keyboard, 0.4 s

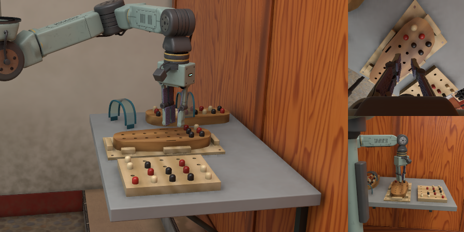R 14 385 1260, 0 100 0, 83 0 -56, 24. Camera 465, 1 29 96, 100 -3 0

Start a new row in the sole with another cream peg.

> a54 r1 s81 e1 x1
